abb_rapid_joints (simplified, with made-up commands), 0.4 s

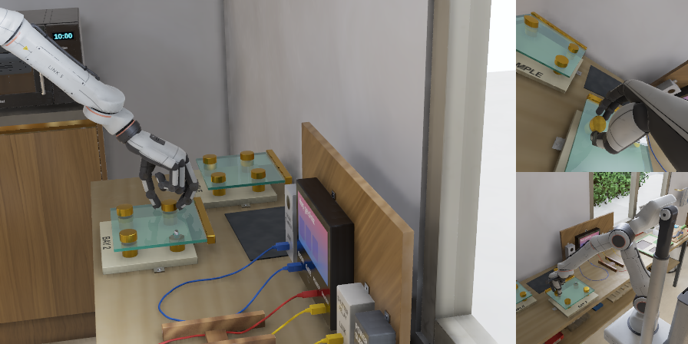R joints -23 18 117 -65 27 77, 625 180 78, 0 -1 -100, 99 -17 0, 39, tips 21 36 177, 33 98 178, 9 95 178, -14 57 94, -30 55 84. Torso joints 510. Base. Camera 553 -1736 829, 14 93 -34, 99 -16 -3
MoveAbsJ [-23.1,18.4,116.8,-65.4,26.5,76.9], v10, fine, tool0;
g_MoveTo 39.3;
Set_thumb [21.1,35.9,176.5];
Set_index [33.2,97.9,177.6];
Set_middle [9.0,95.1,177.5];
Set_ring [-13.7,56.8,93.5];
Set_little [-30.1,55.4,84.2];
Set_torso [510.0];
Set_base [0.0,0.0,0.0];

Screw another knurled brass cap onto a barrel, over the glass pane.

MoveAbsJ [-23.7,18.8,116.3,-65.8,28.7,78.4], v10, fine, tool0;
g_MoveTo 33.2;
Set_thumb [21.2,36.2,176.6];
Set_index [33.2,92.6,177.6];
Set_middle [9.1,91.6,177.7];
Set_ring [-13.8,56.7,93.5];
Set_little [-29.8,55.4,84.2];
